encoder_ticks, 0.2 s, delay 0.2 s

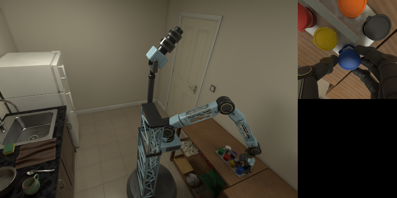R joints 20 48 -11 93 13 41 7, 701 -341 78, 0 0 -100, 71 -71 0, 52, tips 0 -33 175, 30 25 177, 0 41 179, -30 24 177. Torso joints 532. Base. Camera -406 -870 1261, 25 81 -53, 96 -25 7
2281,2591,1923,3103,2192,2510,2132,52,0,-33,175,30,25,177,0,41,179,-30,24,177,532,0,0,2048

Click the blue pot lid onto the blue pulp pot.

2283,2605,1927,3103,2196,2495,2130,37,0,-23,172,30,20,175,0,34,178,-30,20,176,532,0,0,2048
